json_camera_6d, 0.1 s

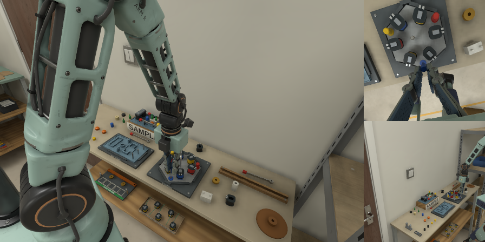R -38 172 701, -3 80 60, 86 32 -39, 13. Base. Camera 1467, 6 -82 -56
{"arm": {"position": [-0.038, 0.172, 0.701], "rotation": [0.505, -0.508, 0.698, 0.862, 0.322, -0.391], "gripper": 0.013}, "base": [0.000, 0.000, 0.000]}

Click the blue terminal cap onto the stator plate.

{"arm": {"position": [-0.042, 0.179, 0.705], "rotation": [0.505, -0.504, 0.701, 0.863, 0.325, -0.387], "gripper": 0.000}, "base": [0.000, 0.000, 0.000]}
